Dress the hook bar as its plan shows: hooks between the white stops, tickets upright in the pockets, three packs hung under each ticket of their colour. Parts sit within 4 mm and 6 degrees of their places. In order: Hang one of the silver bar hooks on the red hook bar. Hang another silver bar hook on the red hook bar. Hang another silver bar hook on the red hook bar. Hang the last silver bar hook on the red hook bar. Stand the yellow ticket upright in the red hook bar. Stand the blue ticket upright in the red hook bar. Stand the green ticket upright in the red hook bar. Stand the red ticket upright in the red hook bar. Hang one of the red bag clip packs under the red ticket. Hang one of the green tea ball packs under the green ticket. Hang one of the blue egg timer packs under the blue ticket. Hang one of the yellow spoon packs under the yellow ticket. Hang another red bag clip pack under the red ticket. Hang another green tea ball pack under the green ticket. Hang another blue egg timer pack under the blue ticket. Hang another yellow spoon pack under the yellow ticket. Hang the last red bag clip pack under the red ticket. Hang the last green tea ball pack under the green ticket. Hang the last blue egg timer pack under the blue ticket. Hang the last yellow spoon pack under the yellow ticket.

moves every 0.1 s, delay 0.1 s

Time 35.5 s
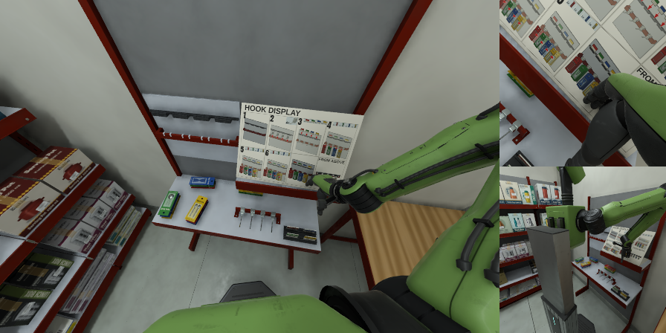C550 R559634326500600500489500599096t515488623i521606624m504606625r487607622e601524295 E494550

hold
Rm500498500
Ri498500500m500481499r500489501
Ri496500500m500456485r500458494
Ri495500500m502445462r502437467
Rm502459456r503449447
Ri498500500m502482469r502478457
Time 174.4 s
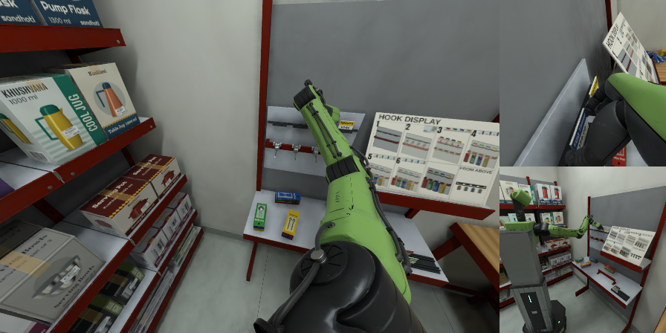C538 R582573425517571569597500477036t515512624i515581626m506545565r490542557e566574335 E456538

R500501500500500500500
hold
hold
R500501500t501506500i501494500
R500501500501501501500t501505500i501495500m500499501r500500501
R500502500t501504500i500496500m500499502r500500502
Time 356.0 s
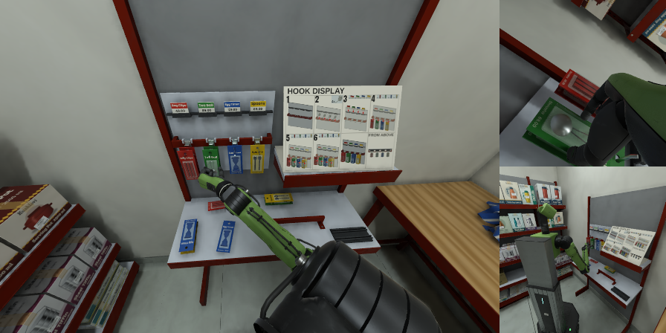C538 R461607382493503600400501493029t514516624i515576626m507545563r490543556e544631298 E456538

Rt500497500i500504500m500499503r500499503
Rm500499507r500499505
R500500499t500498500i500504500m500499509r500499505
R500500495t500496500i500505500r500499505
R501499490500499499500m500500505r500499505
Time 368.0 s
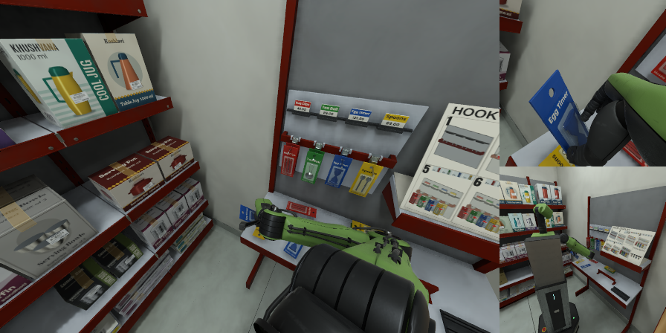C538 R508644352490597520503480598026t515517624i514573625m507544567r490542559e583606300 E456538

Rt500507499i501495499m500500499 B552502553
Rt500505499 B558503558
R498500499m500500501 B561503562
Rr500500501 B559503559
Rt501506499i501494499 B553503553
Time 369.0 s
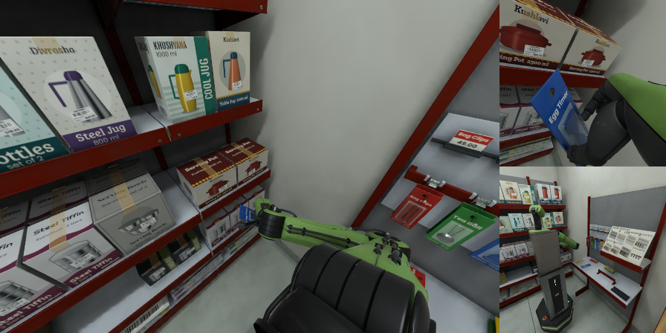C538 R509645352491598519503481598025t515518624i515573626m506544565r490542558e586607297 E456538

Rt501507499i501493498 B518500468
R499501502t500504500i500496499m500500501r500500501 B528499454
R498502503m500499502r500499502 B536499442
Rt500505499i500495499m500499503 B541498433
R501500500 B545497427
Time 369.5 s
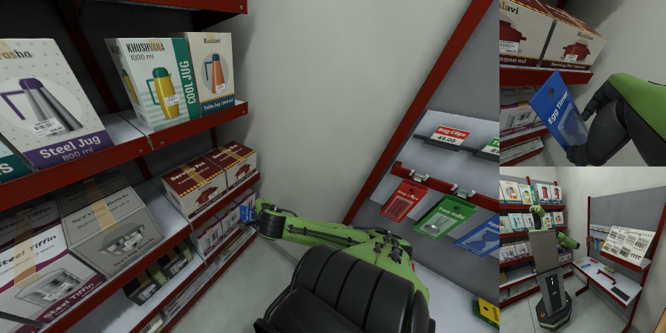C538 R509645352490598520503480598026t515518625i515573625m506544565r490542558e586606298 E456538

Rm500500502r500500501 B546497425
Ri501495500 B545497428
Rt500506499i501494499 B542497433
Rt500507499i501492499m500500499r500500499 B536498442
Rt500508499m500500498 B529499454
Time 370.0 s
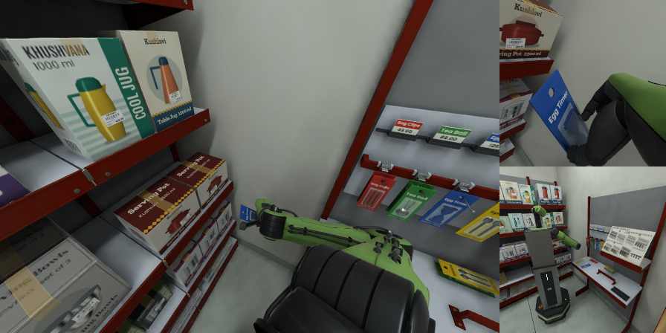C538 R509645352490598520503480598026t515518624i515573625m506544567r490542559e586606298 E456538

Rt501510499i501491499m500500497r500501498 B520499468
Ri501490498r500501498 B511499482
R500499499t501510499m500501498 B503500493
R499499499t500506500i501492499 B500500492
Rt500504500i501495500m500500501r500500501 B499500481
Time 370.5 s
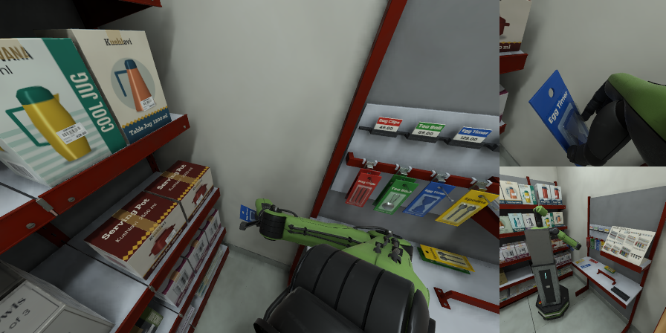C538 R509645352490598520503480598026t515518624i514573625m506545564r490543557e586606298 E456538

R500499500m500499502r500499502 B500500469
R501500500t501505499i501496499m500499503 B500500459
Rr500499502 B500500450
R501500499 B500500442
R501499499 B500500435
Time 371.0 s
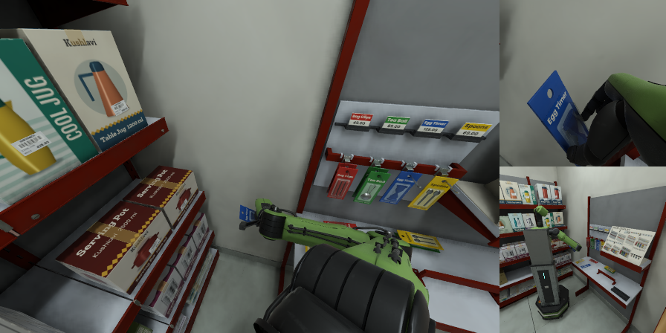C538 R509645352490598520503480598026t515518624i515573625m506544567r490542559e587606297 E456538

Ri500495499m500500501 B500500429
Rt500506499i500494499 B500500425
R501500500t500507499i500493499m500500499r500500499 B500500421
Rt500509499i501492499m500501498r500501498 B500500419
Ri502491499m500500497 B500500418
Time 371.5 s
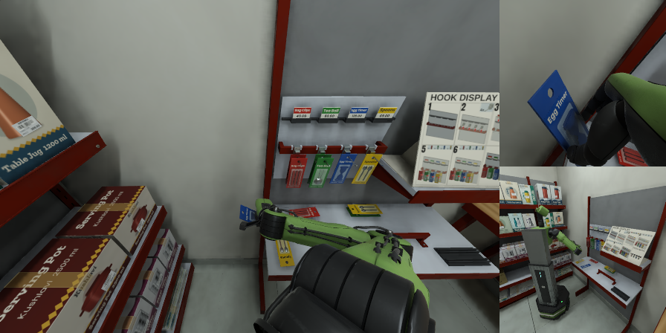C538 R509645352490598520503480598026t515518624i514573625m506544567r490542559e588605296 E456538

Rt501510498i502489498m500501497r500501498 B500500419
Rt501507499i501492499 B500500421
Rt501504499i500495499m500500501r499500500 B500500424
Rt501504500m500499503r500499502 B500500429
B500500435
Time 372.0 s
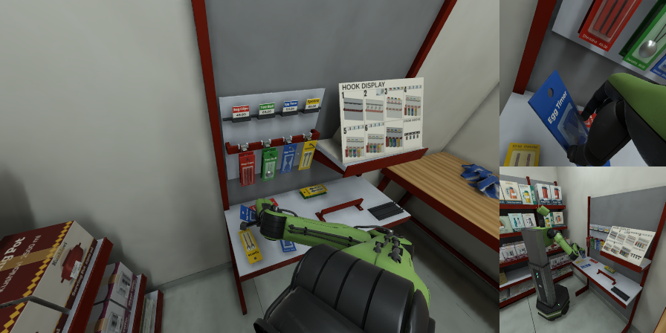C538 R509645352490598520503480598026t515518624i515573625m506545564r490543557e588605297 E456538

R499499500t500505500r500499502 B500500442
Rt500507499i500494499 B500500450
Rt500506499i500495499 B500500459
Rt500505499 B500500469
R499500500i501496500m500500501 B500500479
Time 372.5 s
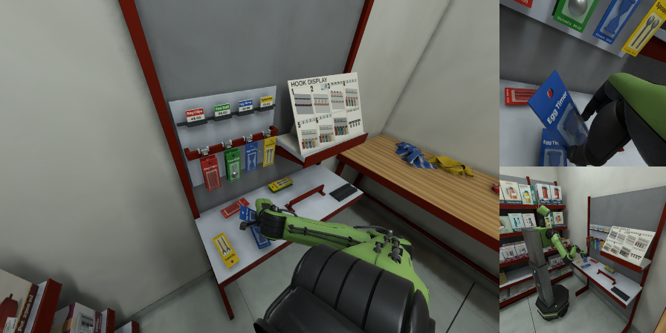C538 R509645352490597520503480598026t515518624i514573625m506544566r490541560e586605298 E456538

Ri501495500 B500500489
R498500500t500506499i501494499
Rt500505500m500500499
Ri501495499m501500500
hold
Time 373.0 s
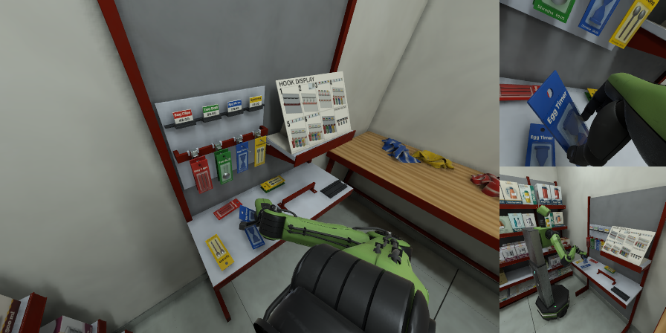C538 R508645352490598520503480598026t515517624i515573625m506544567r490541560e585606298 E456538

Rt501507499
Rt500505499m499500500
Rt501505499
Rm499500501
Rt501506499
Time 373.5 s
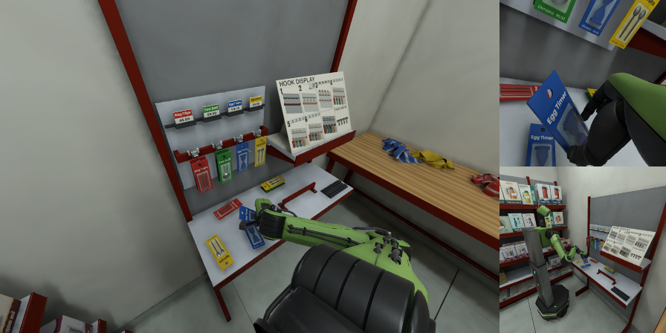C538 R508645352490598520503480598026t515518624i515573625m506544567r490541560e585606298 E456538

Rt500507499i500493499m500500499
R500499500t500508499i500492499r500501499
R499497502500502502500t501509499i501491499m501500497r500501498
R499494504501505504500t501510499i502490498
R499489507501510507500t501507499i501493499m500501498r500501498
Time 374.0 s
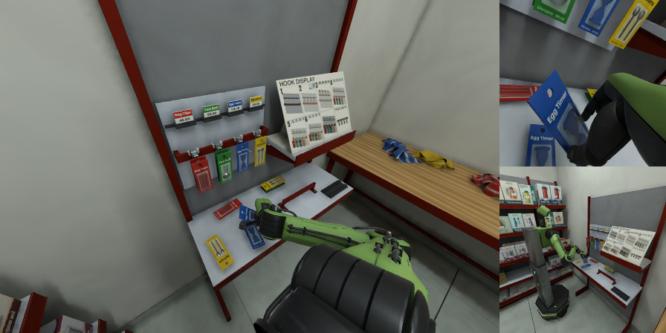C538 R508644353489597520505480598025t515518624i515573626m506544565r490542558e585606299 E456538

R498485511502514510500t500504500i500495499m500501500r500499500
R498481513503516513500m500500502r500499501
R498478515504518514500r500499502
R499476515504518515500i501496499m500499502r500500502
R499475516505518515500t501506499
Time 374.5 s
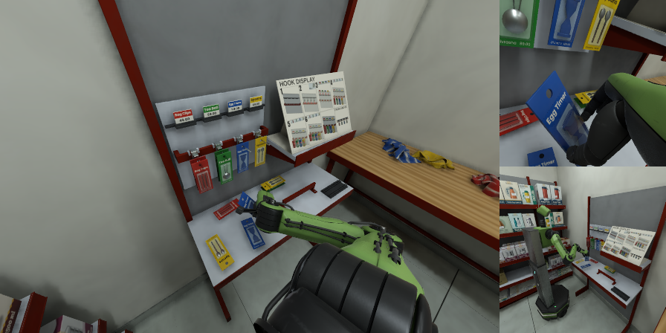C538 R506633360473591531540481590026t515517624i515573625m507544567r490542559e581607304 E456538

R500473516505518516500t501507499i501494499
R501473516506518516500t500506499i500495499
R502472516506517516500t500506499i500494499
R502472516507516516500t501507499i501492499m500501499r500500499
R501472515507515516500t501508499i501491499m500501498r500501498
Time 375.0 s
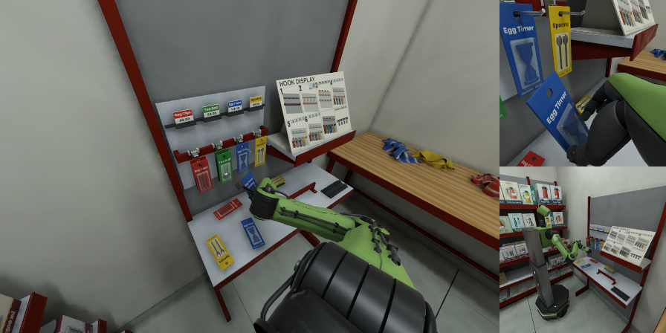C538 R506618369461577551570489570026t515518624i515573625m507544567r490542560e576605310 E456538

R501472515507513515500t501509499m500500497
R501475514506511512500t500510498i501490498m500500497r500501498
R501479513506508509500t500509499i501491499
R501485510504505507500t500505499i501494499
R501489507503503504500t501504500i501495500m500500502r500499501
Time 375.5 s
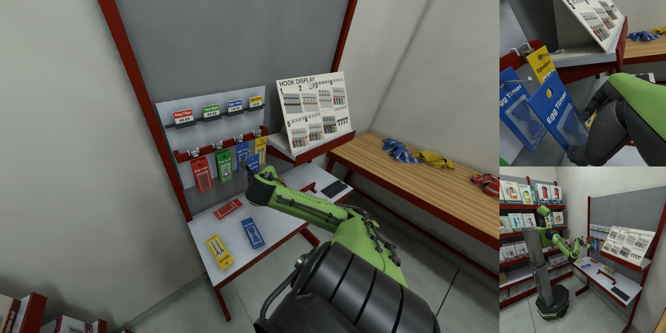C538 R506607376457563565582499557025t514518624i515573626m507544563r490543557e573603315 E456538

R500494503502502502500i501495499m500500503r500499502
Rm500500503
Rm500500502r500499502
hold
R500501499500500500500
R501502496
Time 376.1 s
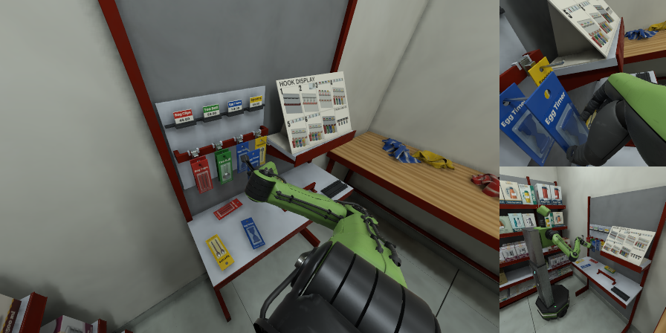C538 R506605378456560567584500555026t515517624i515573625m507544567r490541560e573603316 E456538

R503504493499501501500
R507510490498503501500
R511517489496505501500
R514522489495507501500
R515524489495507501500
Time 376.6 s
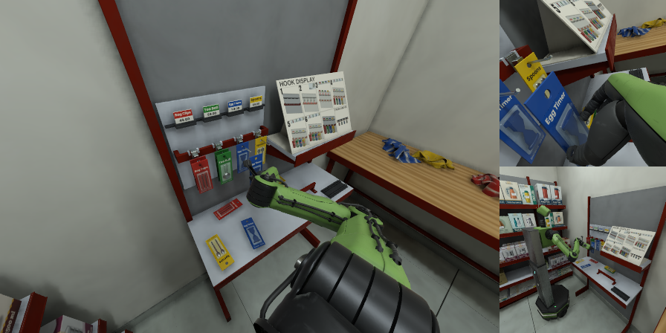C538 R510610374459562567587503550026t515517624i515573625m507544567r490541560e576603313 E456538

R515522491496506500500
R513518493497505500500
R510514495497504500500
R507510497498503499500
hold
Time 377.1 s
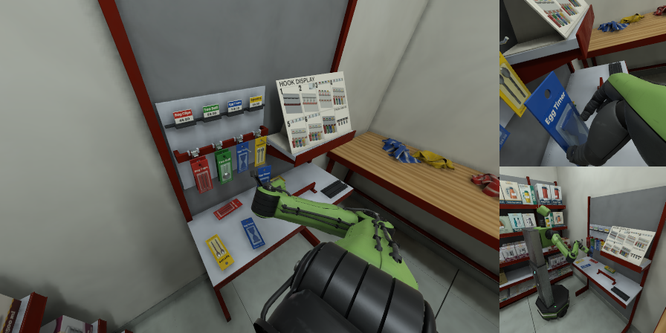C538 R517620370465566567591506541026t515517624i515573625m507544567r490541560e580602310 E456538

R501501499
hold
hold
B500500502
B500500510
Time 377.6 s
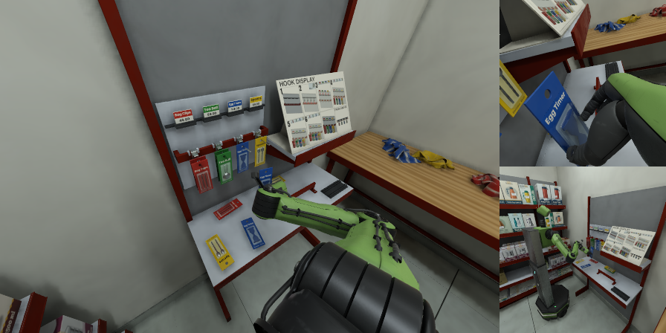C538 R518621369466567566591506541026t515517624i515573625m507544567r490541560e580602310 E456538

B500500522
R498500500 B500500527
B500500518
R500500500
hold
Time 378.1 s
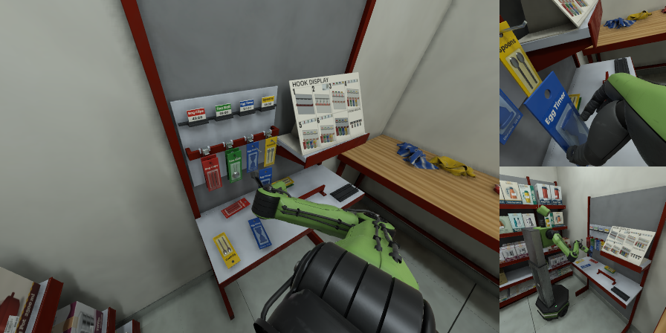C538 R518621369466567566591506541026t515517624i515573625m507544567r490541560e580602309 E456538

hold
hold
hold
hold
hold
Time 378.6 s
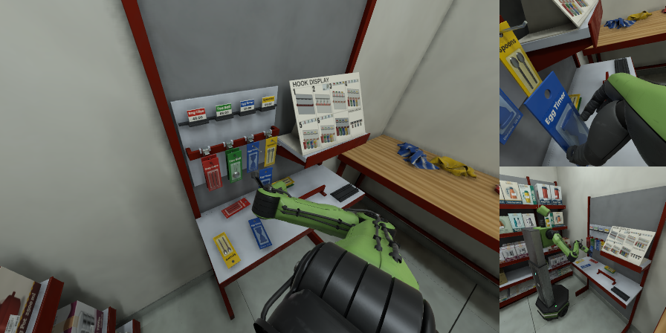C538 R518621370466567566591506541026t515517624i515573625m507544567r490541560e580602309 E456538

R501496501502500500500
R501490503503500500500
R500482507506499500500
R499475511509497500500
R498473514509497499500
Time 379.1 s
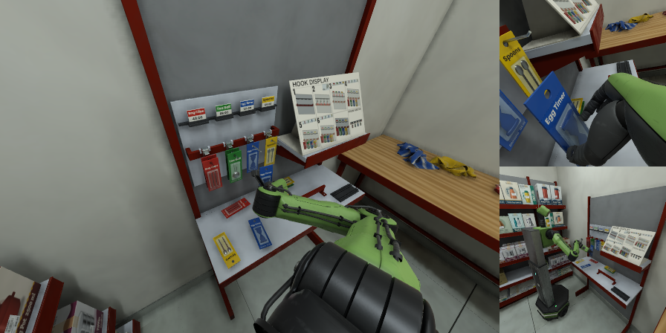C538 R518615372465562570591503542026t515517624i515573625m507544567r490541560e582595313 E456538

R496474514508497499500
R496480512507497500500
R497487510505498499500
R499494506
R500498502501500500500
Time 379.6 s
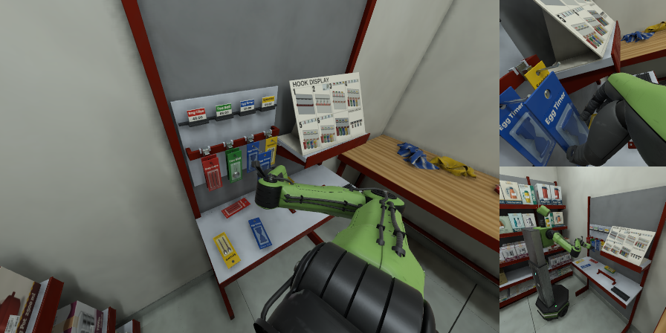C538 R516605379462554575588497546026t515517624i515573625m507544567r490541560e583588317 E456538

hold
hold
hold
hold
R500503496499500500500
R501507492498501501500
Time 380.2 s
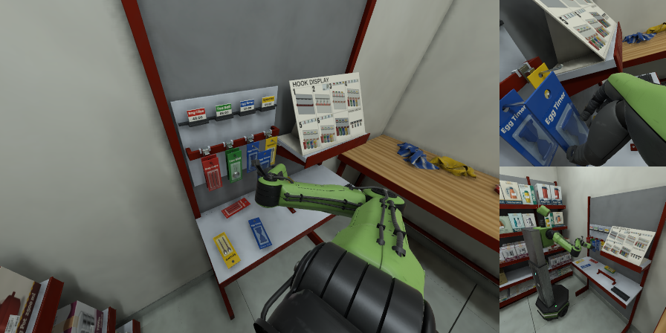C538 R516605378462554575589498546026t515517624i515573625m507544567r490541560e583587317 E456538

R504514489496503502500
R506521487494504502500
R507525486494504502500
R507524488494504502500
R505519491495503501500
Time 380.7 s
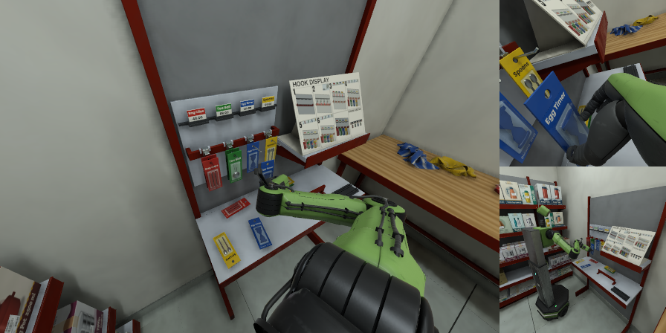C538 R520616372465559572591504541026t515517624i515573625m507544567r490541560e584593313 E456538

R503514493496502501500
R501507496
R500502499499501500500
R500500500
hold
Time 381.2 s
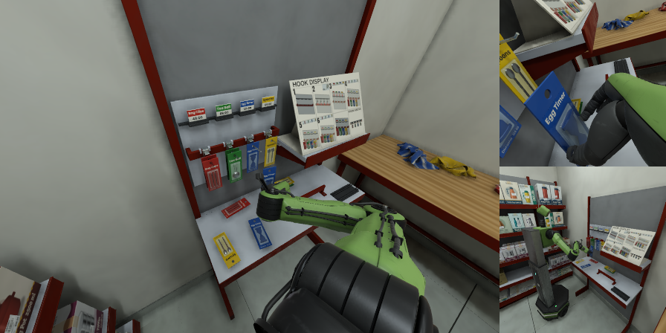C538 R521620370466562571592507538026t515517624i515573625m507544567r490541560e584596311 E456538

hold
B500500495
B500500489
B500500488
hold
hold
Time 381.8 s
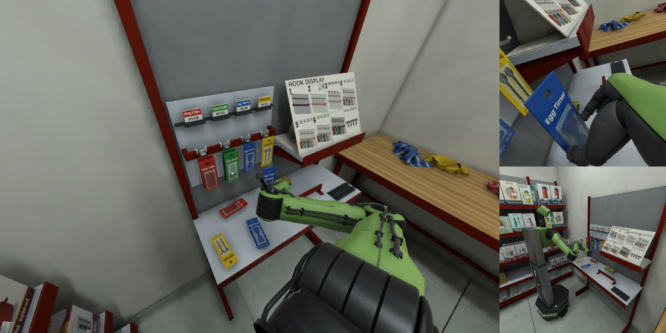C538 R521620370466562571592507538026t515517624i515573625m507544567r490541560e584596311 E456538

hold
R497496501501499500500
R495491503502498500500
R490483507503496499500
R486477510504494499500
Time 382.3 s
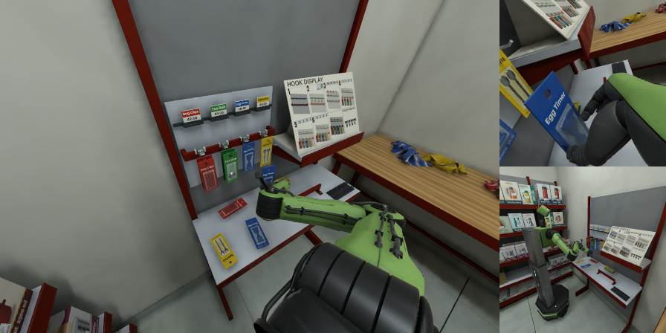C538 R519617371465561571591506540026t515517624i515573625m507544567r490541560e583596312 E456538

R485475512505493499500
R487476513506493499500
R491482512505495499500
R495487509503497498500
R497493505
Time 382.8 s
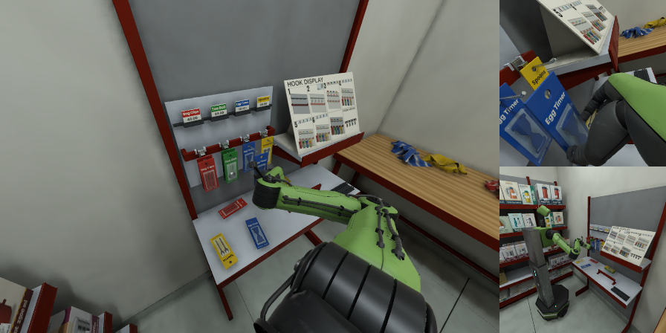C538 R512606377458556572587500550026t515517624i515573625m507544567r490541560e580593316 E456538

R499498502
hold
hold
R498500503
R496500507500499501500
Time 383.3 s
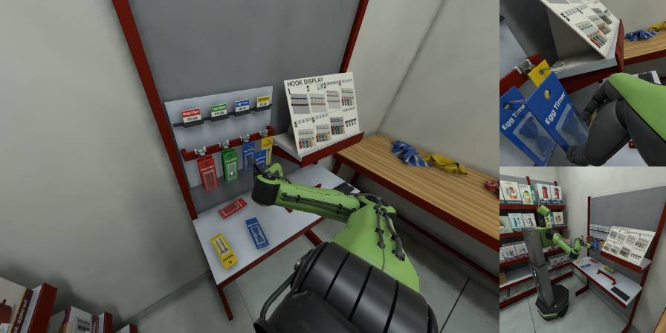C538 R512605379458556572586499551026t515517624i515573625m507544567r490541560e579594317 E456538

R494500509500498501500
R494501510
R494501509499499501500
R494501508
R494501508499499501500
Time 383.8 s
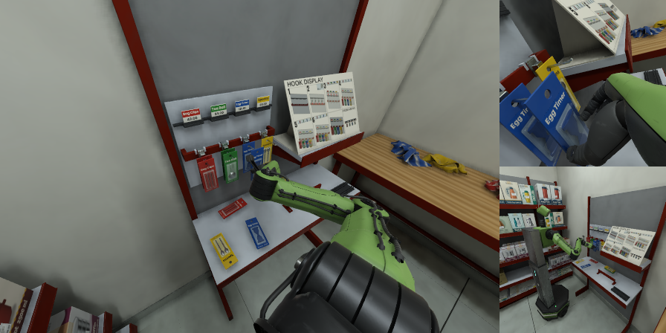C538 R509605383456556570585501552026t515517624i515573625m507544567r490541560e576599317 E456538

R494501508
R493501510499499500500
R492500511499499500500
R493500510499499501500
R495500508
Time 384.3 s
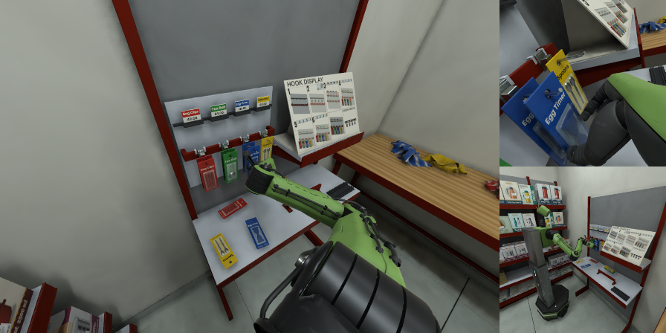C538 R505606388454557568584503554026t515517624i515573625m507544567r490541560e570604317 E456538

R497499504
hold
R500500500500500500500
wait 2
R499500499
R500500499
R500501499
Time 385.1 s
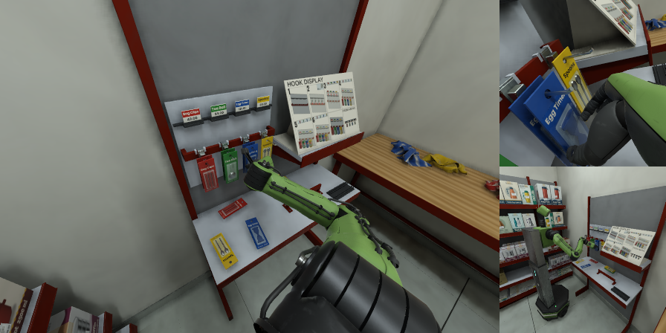C538 R504606390454557568584503555026t515517624i515573625m507544567r490541560e569605317 E456538

R500502499
hold
R499501500t501504500i500497500m500500501
R499501500500500500500t500501500i500499500m500500501
Rt500499500i500501500m500500499
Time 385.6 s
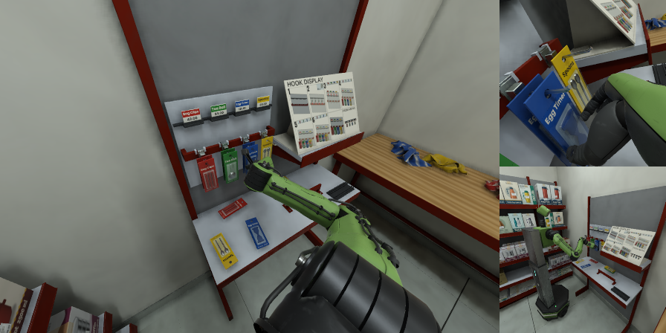C538 R504606390453557568584504555026t515518625i515573626m507544567r490541560e569605317 E456538

Rt499498500i500502500m500500499
Rt499496500i500503500
Rt500497500i500503500
Rt500499500i500503500m500500503r500500502
Rm500499505r500499504
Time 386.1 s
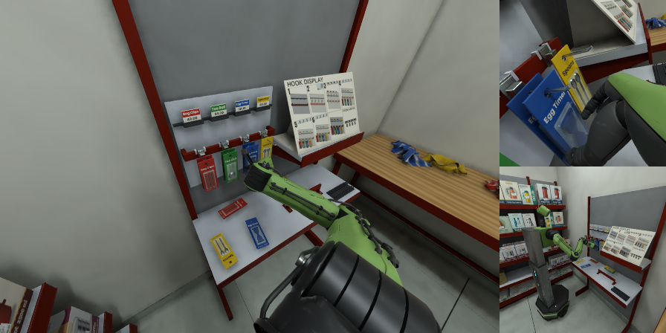C538 R504607390453557567584504555032t515514625i515577626m507544567r490541560e569605317 E456538

R500499499t500498500i500504500m500500505r500499505
R502497497t500495500i500506500m500500504
R504495493501501500500r500500502
R507491489502502499500m500500502
R509488485502502498500r500500501
